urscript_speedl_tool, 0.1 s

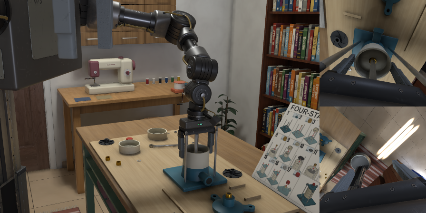R -94 43 477, 0 100 0, -22 0 -98, 110. L 127 465 1139, 1 100 0, -92 0 -40, 99. Base. Camera 579, 0 26 97, 100 0 0

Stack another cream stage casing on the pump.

speedl(in_tool([0.000, 0.000, 0.000, 0.00, 0.00, 0.00]), a=5) # right
rq_move(0) # right
speedl(in_tool([0.000, 0.000, 0.000, 0.00, 0.00, 0.00]), a=5) # left
rq_move(26) # left
set_base([0.000, 0.000, 0.00])
